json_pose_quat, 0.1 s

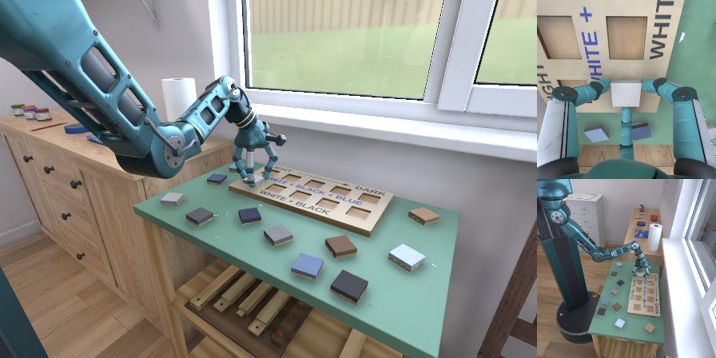R 385 394 791, 0 0 -100, -98 -22 0, 51, tips 0 -35 152, 30 17 152, -27 16 152. Base. Camera 275 -314 1107, 19 89 -41, 98 -22 -1
{"arm": {"position": [0.385, 0.394, 0.791], "rotation": [0.002, 0.780, -0.626, 0.000], "gripper": 0.051, "thumb": [0.000, -0.035, 0.152], "index": [0.030, 0.017, 0.152], "middle": [-0.027, 0.016, 0.152]}, "base": [0.000, 0.000, 0.000]}

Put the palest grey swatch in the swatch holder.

{"arm": {"position": [0.385, 0.394, 0.800], "rotation": [0.001, 0.780, -0.626, 0.000], "gripper": 0.061, "thumb": [0.000, -0.040, 0.152], "index": [0.035, 0.020, 0.152], "middle": [-0.034, 0.020, 0.152]}}
